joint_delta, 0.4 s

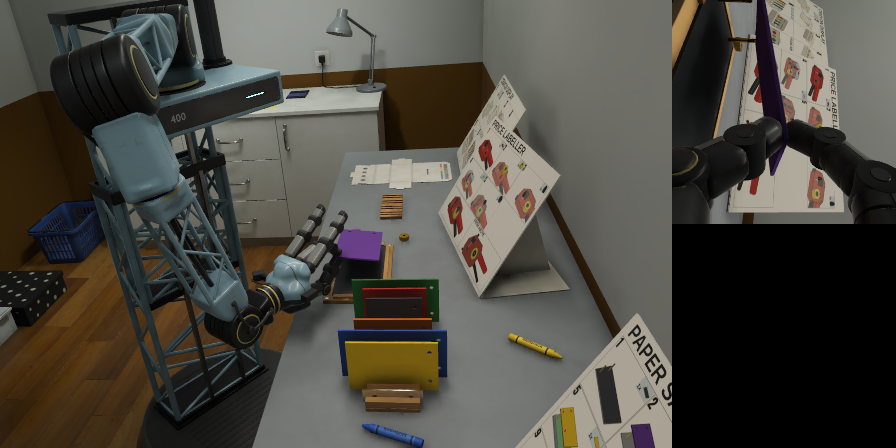R joints 38 84 12 105 -130 -74 1, 472 75 98, -8 100 -1, 0 1 100, 0, tips 0 -12 175, 30 103 173, 0 8 178, -30 103 173. Torso joints 755. Camera 1268 -627 704, -67 60 -44, 70 71 -9

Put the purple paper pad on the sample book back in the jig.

R498510498490500499498500t500522488i500505497m500464478r500505497
